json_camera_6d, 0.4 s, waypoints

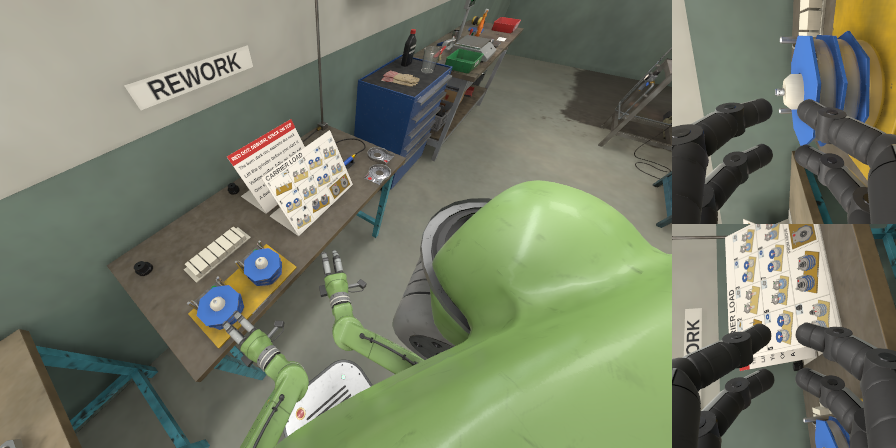R -22 115 785, -21 -68 71, 3 72 69, 16, tips 18 -16 147, 18 16 146, -18 16 147, -18 -16 147. L -309 297 701, -78 -40 48, 11 67 74, 16, tips 19 16 147, 18 -16 147, -18 -16 146, -18 16 147. Base. Camera 859, 0 -61 -80
{"right": {"position": [-0.022, 0.115, 0.785], "rotation": [0.977, -0.169, 0.127, 0.033, 0.718, 0.695], "gripper": 0.016, "thumb": [0.018, -0.016, 0.147], "index": [0.018, 0.016, 0.146], "middle": [-0.018, 0.016, 0.147], "ring": [-0.018, -0.016, 0.147]}, "left": {"position": [-0.309, 0.297, 0.701], "rotation": [0.612, -0.628, 0.480, 0.106, 0.668, 0.737], "gripper": 0.016, "thumb": [0.019, 0.016, 0.147], "index": [0.018, -0.016, 0.147], "middle": [-0.018, -0.016, 0.146], "ring": [-0.018, 0.016, 0.147]}, "base": [0.000, 0.000, 0.000]}

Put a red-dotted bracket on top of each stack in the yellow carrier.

{"right": {"position": [-0.022, 0.115, 0.785], "rotation": [0.977, -0.168, 0.127, 0.033, 0.718, 0.695], "gripper": 0.016, "thumb": [0.018, -0.015, 0.147], "index": [0.018, 0.017, 0.147], "middle": [-0.018, 0.016, 0.147], "ring": [-0.018, -0.016, 0.147]}, "left": {"position": [-0.304, 0.295, 0.692], "rotation": [0.610, -0.629, 0.482, 0.105, 0.667, 0.738], "gripper": 0.016, "thumb": [0.019, 0.016, 0.146], "index": [0.018, -0.016, 0.146], "middle": [-0.018, -0.015, 0.146], "ring": [-0.018, 0.016, 0.146]}, "base": [0.000, 0.000, 0.000]}
